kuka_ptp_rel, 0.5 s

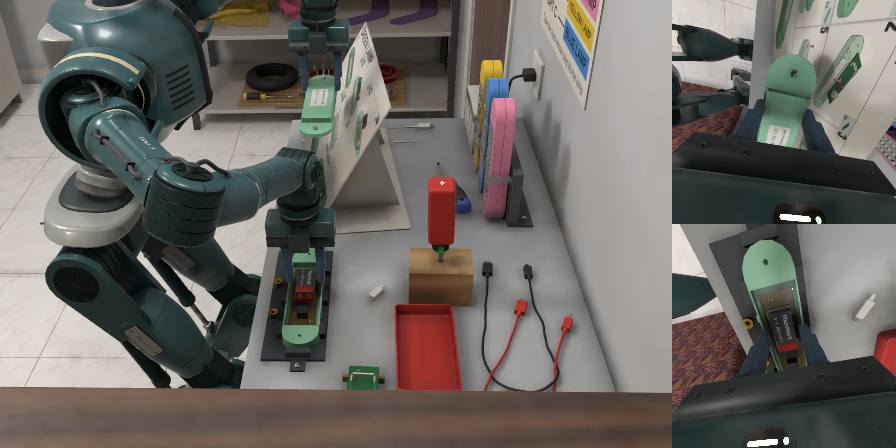R joints 96 57 -118 128 -103 69 -17, 338 -218 828, 1 0 -100, 100 0 1, 42. L joints 101 41 -83 122 105 -97 -8, 352 127 1020, 0 0 -100, 100 0 0, 52. Torso joints 361. Base. Camera 468 -1212 1638, -6 81 -58, 100 5 -3

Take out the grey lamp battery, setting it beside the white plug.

R: PTP_REL {A1 -1.25, A2 -0.46, A3 -0.42, A4 -0.67, A5 -1.31, A6 -0.90, A7 0.26}
R: GRIP(1.8)
L: GRIP(41.9)
